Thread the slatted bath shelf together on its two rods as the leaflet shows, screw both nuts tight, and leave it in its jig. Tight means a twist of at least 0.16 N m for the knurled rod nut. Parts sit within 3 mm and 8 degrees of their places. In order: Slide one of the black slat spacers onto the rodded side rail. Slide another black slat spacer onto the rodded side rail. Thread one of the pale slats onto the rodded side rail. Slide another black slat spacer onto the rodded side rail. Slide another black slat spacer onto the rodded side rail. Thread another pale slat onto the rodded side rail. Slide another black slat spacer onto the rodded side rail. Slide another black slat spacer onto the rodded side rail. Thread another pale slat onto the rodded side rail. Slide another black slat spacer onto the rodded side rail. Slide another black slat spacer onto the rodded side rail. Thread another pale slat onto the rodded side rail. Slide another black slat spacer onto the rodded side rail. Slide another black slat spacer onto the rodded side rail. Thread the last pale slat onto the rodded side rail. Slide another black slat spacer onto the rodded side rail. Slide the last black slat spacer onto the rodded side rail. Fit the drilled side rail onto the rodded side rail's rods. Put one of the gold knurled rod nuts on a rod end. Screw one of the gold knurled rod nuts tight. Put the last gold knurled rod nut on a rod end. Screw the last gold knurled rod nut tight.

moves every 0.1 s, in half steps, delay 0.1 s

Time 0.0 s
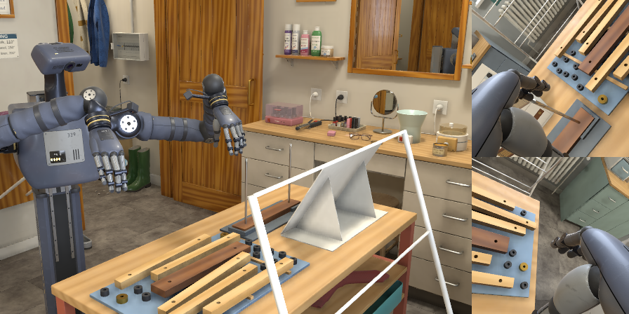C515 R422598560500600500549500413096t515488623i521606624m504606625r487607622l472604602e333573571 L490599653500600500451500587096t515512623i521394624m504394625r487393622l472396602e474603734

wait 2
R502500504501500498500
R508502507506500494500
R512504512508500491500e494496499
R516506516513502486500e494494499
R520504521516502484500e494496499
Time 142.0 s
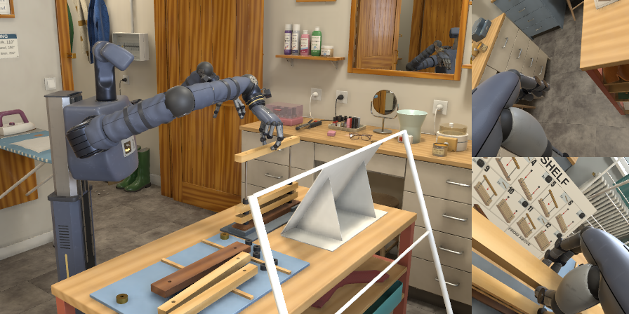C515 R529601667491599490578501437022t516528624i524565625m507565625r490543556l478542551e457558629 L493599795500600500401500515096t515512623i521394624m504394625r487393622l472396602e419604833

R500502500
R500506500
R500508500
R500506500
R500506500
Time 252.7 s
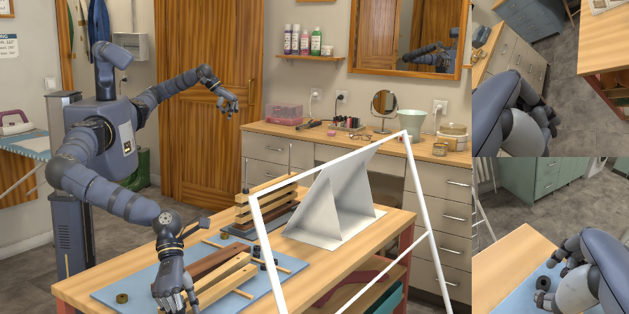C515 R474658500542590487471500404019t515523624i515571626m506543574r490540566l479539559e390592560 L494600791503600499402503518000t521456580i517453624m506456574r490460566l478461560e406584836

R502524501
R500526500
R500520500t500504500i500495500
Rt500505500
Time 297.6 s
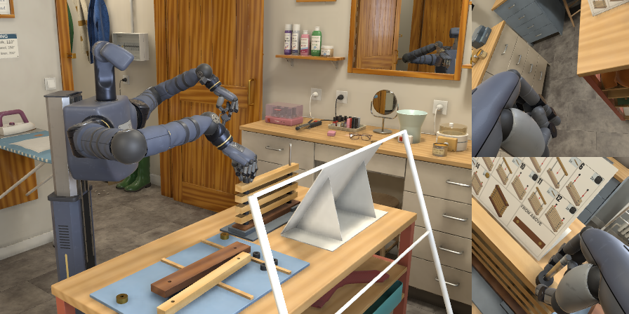C515 R508622642507597523595500470009t516529624i515562626m506545563r490543556l478542551e429579575 L494600791503600500402503518000t521456580i517453624m506456574r490460566l478461560e406584836

Rt501497500i500503500
Rt501496500i500504500
Rt500493500i500508499m500498503r500498504l501499504
Rt499496500i500506499m500499504r500499503l500499503
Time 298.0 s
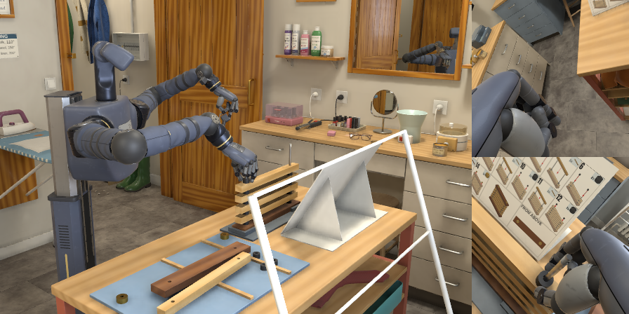C515 R508622642507597523595500470015t517526624i515566626m506545563r490543556l478542551e429579575 L494600791503600499402503518000t521456580i517453624m506456574r490460566l478461560e406584836

Rm500499508r500498507l501498506
Ri500501500r500499504l500499503
Rm500500506
Rm500500502r500500502l500500502
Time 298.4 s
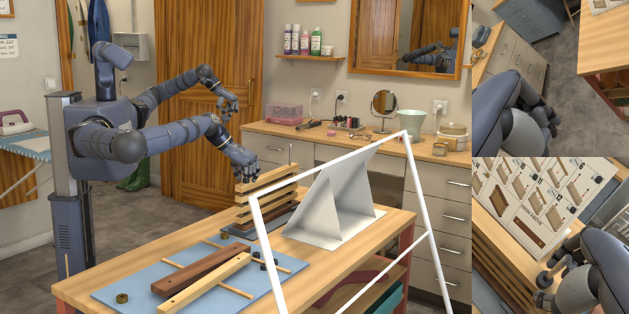C515 R508622642507597523595500470020t516522624i515571625m507543571r490540562l478540556e429579575 L494600791503600499402503518000t521456580i517453624m506456574r490460566l478461560e406584836

Rm500500502r500500502
Rm500500502r500500502
Rr500500502l501500502
R499498497r500500502
R495490485
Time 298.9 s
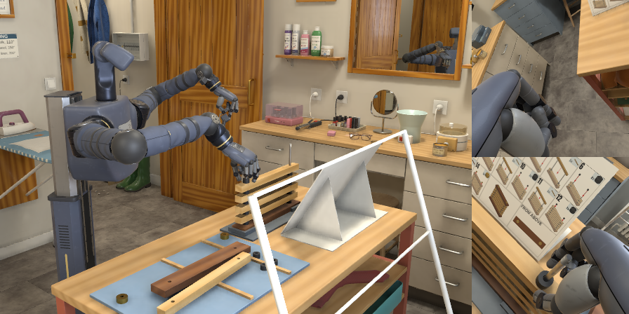C515 R508622642507597523595500470020t516522624i515571625m507543574r490540565l479539559e429579575 L494600791503600499402503518000t521456580i517453624m506456574r490460566l478461560e406584836

R490482469
R488478449
R492480430500502500500
R506502413504512498500
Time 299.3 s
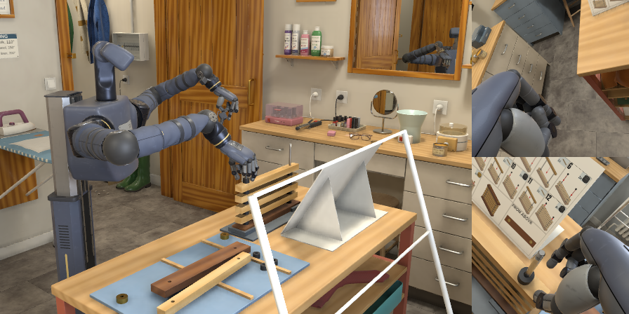C515 R506618632507597523595500469020t516522624i515571625m507543574r490540566l479539560e422579571 L494600791503600499402503518000t521456580i517453624m506456574r490460566l478461560e406584836

R522526402509522496500e459516479
R533546396511526497500 Le500500500
R537554397510526494500
R537558397510526494500
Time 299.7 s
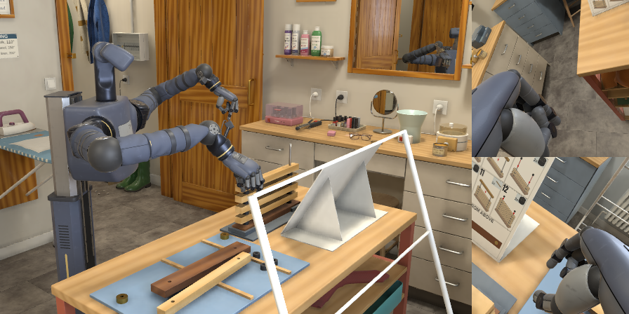C515 R513626611514595528589500454020t516522624i515571625m507543574r490540566l479539560e414584567 L494600791503600499402503518000t521456580i517453624m506456574r490460566l478461560e406584836

R535556396508526493500
R538554395509526492500
R538558399509526492500
R532564412507524492500
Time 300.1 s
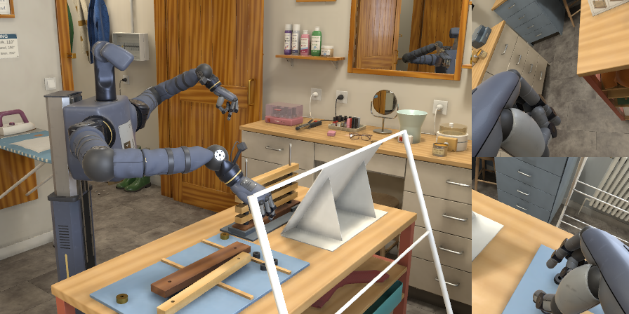C515 R521638589524592532578501438020t516522624i515571625m507543574r490540566l479539560e412590566 L494600791503600499402503518000t521456580i517453624m506456574r490460566l478461560e406584836

R525570429506520494500
R517572454503512495500e513518505
R509568477e515518506
R505552491
